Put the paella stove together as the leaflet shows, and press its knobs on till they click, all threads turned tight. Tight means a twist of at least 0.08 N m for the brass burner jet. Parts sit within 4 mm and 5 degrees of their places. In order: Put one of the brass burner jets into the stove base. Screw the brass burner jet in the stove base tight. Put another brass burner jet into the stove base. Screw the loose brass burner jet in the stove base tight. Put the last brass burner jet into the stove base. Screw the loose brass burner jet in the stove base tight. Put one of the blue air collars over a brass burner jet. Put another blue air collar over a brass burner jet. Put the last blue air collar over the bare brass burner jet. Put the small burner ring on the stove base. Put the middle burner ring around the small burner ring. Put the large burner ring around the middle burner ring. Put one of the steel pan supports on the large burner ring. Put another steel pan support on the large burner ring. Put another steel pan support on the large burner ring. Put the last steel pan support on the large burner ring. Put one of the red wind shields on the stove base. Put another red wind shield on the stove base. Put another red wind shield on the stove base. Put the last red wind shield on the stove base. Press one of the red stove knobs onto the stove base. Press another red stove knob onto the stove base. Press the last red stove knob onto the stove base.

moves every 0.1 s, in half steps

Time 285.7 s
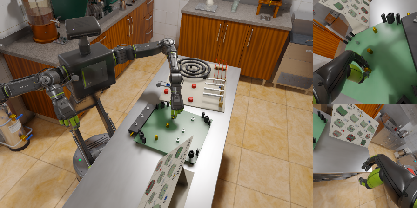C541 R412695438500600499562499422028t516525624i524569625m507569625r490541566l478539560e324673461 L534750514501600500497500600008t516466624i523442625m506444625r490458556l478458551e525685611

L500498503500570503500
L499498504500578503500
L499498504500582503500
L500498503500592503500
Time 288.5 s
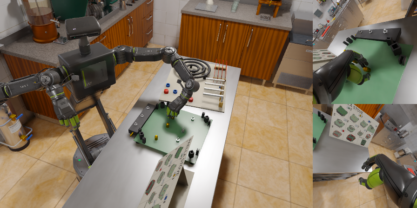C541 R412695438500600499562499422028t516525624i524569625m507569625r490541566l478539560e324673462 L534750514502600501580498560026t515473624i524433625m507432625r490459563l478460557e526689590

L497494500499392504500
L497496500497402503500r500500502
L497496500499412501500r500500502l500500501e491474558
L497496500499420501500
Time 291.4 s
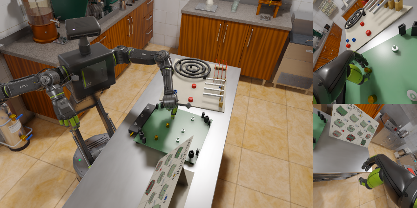C541 R412695438500600499562499422028t516525624i524569625m507569625r490541566l478539560e324673462 L534750514500600501477501403022t515472624i524435625m507435625r490459566l479461559e516680559

Lt500497500i500504500m500504500
Lt500497500i500505500m500504500
Lt500497500m500504500
Lt500497500i500505500m500504500
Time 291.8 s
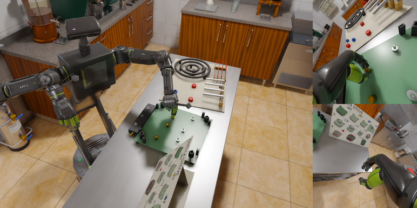C541 R412695438500600499562499422028t516525624i524569625m507569625r490541566l478539560e324673462 L534750514500600501477500403014t515469624i524440625m507440625r490459566l479461559e516680559

Lt500502500i500505500m500505500
Lt500502500i500505500m500505500
Lt500497499i500502499m500501499
Lt501489498i499504498m499503498r500500498l500500499
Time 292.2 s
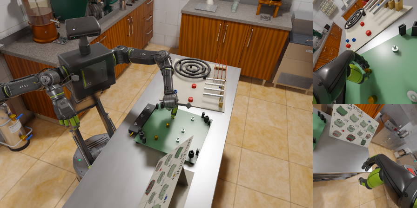C541 R412695438500600499562499422028t516525624i524569625m507569625r490541566l478539560e324673461 L534750514500600500477500403012t515470624i524443625m507443625r490459566l479461559e516680560

Lt502481495i498507497m499506496r500500497l501500497
Lt502481494i498509497m499508496
L500498503499514499500t501488496i498507497m500506497r500500497l501499497
L502498504499542499500i498508497r500500497
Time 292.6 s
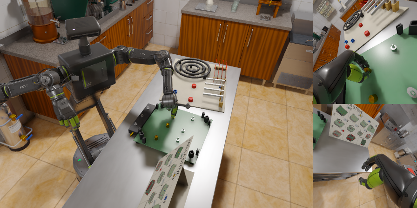C541 R412695438500600499562499422028t516525624i524569625m507569625r490541566l478539560e324673462 L534750514501600500469500405009t515467624i524443625m506443624r490459562l479460556e516680560

L502498504499570501500m500506498l500500498e509476531
L500498503500592500500t501487496r499500497l500500498
L500498503500602500500t501484495i499508497m500507497l500500498
L500498503500606500500t501482495i498509497r500499497l500499498e518476568
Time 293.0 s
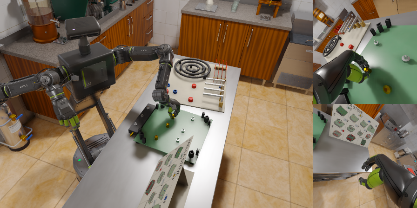C541 R412695438500600499562499422028t516525624i524569625m507569625r490541566l478539560e324673462 L534750514500600500415500447009t515467624i524443625m506444625r490459559l479460553e519675569

L500500503500608500500t501482494i498510496m500508496l500499498
L500500503500606500500r500499498e525510593
L500500503499606501500l500499499
L500500503500606503500
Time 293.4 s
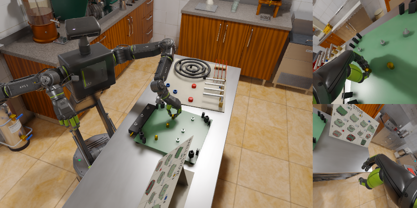C541 R412695438500600499562499422028t516525624i524569625m507569625r490541566l478539560e324673461 L534750514500600500403500524008t515467624i524443625m507443625r490458557l478458552e523675588

L499500504500604500500r500499499e511534599
L499500504500598500500
L499500504499594501500
L499500504500582503500
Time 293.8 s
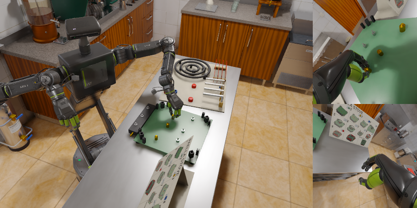C541 R412695438500600499562499422028t516525624i524569625m507569625r490541566l478539560e324673461 L534750514501600500443500582008t515466624i524443625m507443625r490458556l478458551e525681607

L499500504500572503500
L499500504500568503500
L499500504499566501500
L499500501499566501500e504534501
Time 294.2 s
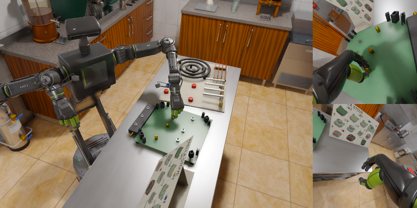C541 R412695438500600499562499422028t516525624i524569625m507569625r490541566l478539560e324673461 L534750514501600500490500600008t515466624i524443625m507443625r490458556l478458551e524684611

L499500501500568503500e508550486
L500500503500574503500e509552473
L499500504501582501500
L499500504501592501500
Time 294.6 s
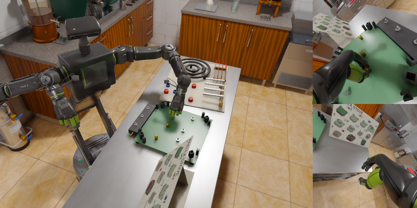C541 R412695438500600499562499422028t516525624i524569625m507569625r490541566l478539560e324673462 L534750514501600500545499589008t515466624i524443625m507442625r490458556l478458551e526693607

L499500504501600501500
L499500504500606500500
L499500504500608500500e493504388
L500498503500608500500
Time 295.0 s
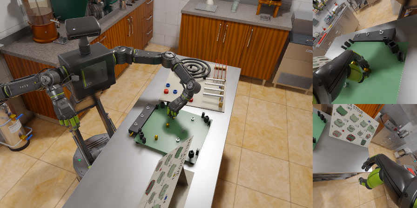C541 R412695438500600499562499422028t516525624i524569625m507569625r490541566l478539560e324673461 L534750514500600500595500531008t515466624i524443625m507442625r490458556l478458551e526696587

L500498503501606499500
L500498503501606499500
L500498503501608499500e464490402
Re500498500 L499498504501600499500e464472422
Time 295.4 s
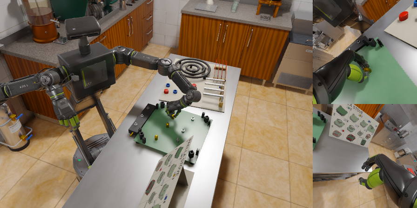C541 R412695438500600499562499422028t516525624i524569625m507569625r490541566l478539560e324673462 L534750514500600500589500454008t515466624i524443625m507443625r490458556l478458551e520696565

L499498504501584499500e472460445
L502498504500556500500
L502498504500526500500
hold
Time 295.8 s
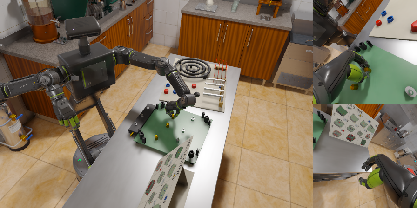C541 R412695438500600499562499422028t516525624i524569625m507569625r490541566l478539560e324672462 L534750514500600500568500427008t515466624i524443625m507443625r490458556l478458551e516691558

hold
hold
Lt500491497i499505498m499505498
L499498504500494500500t501500500i500501500m500501500
L499498504500470500500t500502500i500498500m500498500
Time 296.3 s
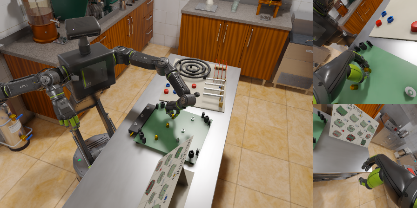C541 R412695438500600499562499422028t516525624i524569625m507569625r490541566l478539560e324672462 L534750514500600501569500428010t514467624i524443625m506443625r490458556l478458551e516691558

L500500503499444501500t500504500i500495500m501495500e509502517
L500500503499418499500t501506500i500491500m500491500r500501502l500501501
L500498503499402499500t501506500i500491500m500492500r500501504l500500503
L500498503499394501500t501502500i500495500l500502505
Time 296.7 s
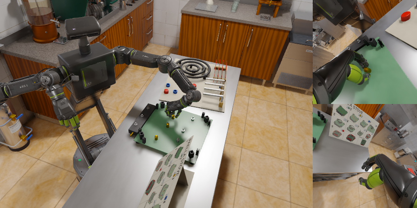C541 R412695438500600499562499422028t516525624i524569625m507569625r490541566l478539560e324672462 L534750514501600501597499475024t515473624i524435625m507434625r490459558l478459553e521691567

L500496503499392501500m500499500r500501506l500501503e530494601
L499496504500392500500r500501505l501502504
L497496503500392500500r500501505e515484614
L499496501497392500500r500500502l501501503
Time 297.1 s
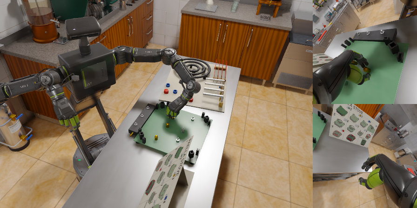C541 R412695438500600499562499422028t516525624i524569625m507569625r490541566l478539560e324673462 L534750514500600502585499553025t515473624i524433625m507433625r490460565l479461558e526689589

L499496501497394500500r500500501
L497498500497404500500e495480578
L497498500499414499500
L497496500499422499500
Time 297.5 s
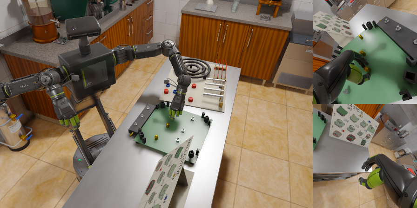C541 R412695438500600499562499422028t516525624i524569625m507569625r490541566l478539560e324673462 L534750514500600501529499596025t515473624i524433625m507433625r490460566l479461559e525685606

L497496500499432499500e491462521
L497498503500438500500e492466511
L496498502500438500500e496486507
L496498502500436500500e502510504
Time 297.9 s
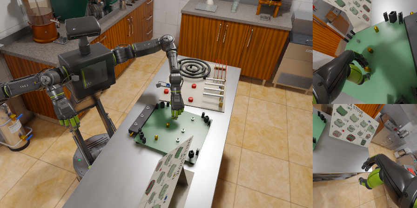C541 R412695438500600499562499422028t516525624i524569625m507569625r490541566l478539560e324673462 L534750514500600501481499598025t515473624i524433625m507433625r490460566l479461559e524679610

L499498499499434499500e504520498
L500498500499432499500e507528487
L500498500500422500500e509530473
L500496500500406500500
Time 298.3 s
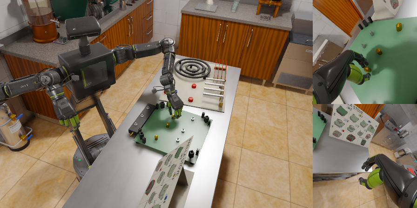C541 R412695438500600499562499422028t516525624i524569625m507569625r490541566l478539560e324672462 L534750514499600500435499576025t515473624i524433625m507433625r490460566l479461559e525684607

L500498500500396500500
L499498499501394499500e499484402
L499498501501392499500
L499498501501392499500e487488396
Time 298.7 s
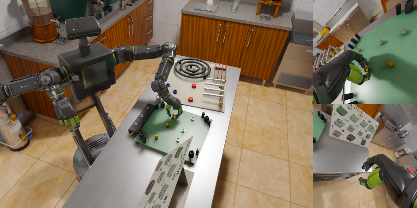C541 R412695438500600499562499422028t516525624i524569625m507569625r490541566l478539560e324673462 L534750514500600499400500508025t515473624i524433625m507433625r490460566l479461559e525683589

L499498501503392500500
L499496501503392500500e478500410
L497500503501394501500e474496417
L499500504501394501500e470488424
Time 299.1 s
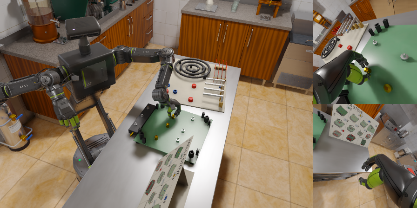C541 R412695438500600499562499422028t516525624i524569625m507569625r490541566l478539560e324673462 L534750514500600499425499434025t515473624i524433625m507433625r490460566l479461559e521682570

L500498503501402499500e469486434
L499496501501418499500e473492447
L499496501500446500500
L500496503499478501500
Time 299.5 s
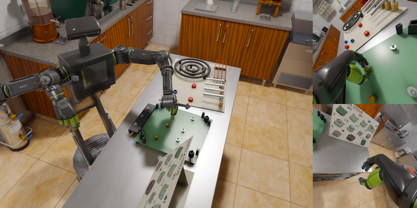C541 R412695438500600499562499422028t516525624i524569625m507569625r490541566l478539560e324673462 L534750514500600500475500403025t515473624i524433625m507433625r490460566l479461559e516681560

hold
L502498504500500500500
hold
hold
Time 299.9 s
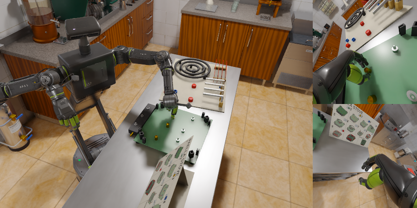C541 R412695438500600499562499422028t516525624i524569625m507569625r490541566l478539560e324673462 L534750514500600500477500403025t515473624i524433625m507433625r490460566l479461559e516681560

Lt500496500i500504500m500504500
hold
Li500504500m500505500
Lt500497500i500504500m500505500
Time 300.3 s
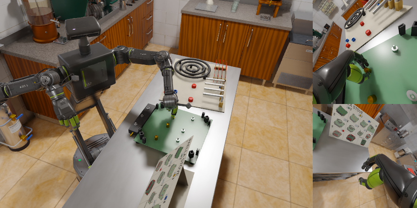C541 R412695438500600499562499422028t516525624i524569625m507569625r490541566l478539560e324673462 L534750514500600500477500403017t515470624i524437625m507438625r490460566l479461559e516681560

Lt500497500i500504500m500505500
Lt500497500i500504500m500505500
Lt500502500i500504500m499500500
Li500504500
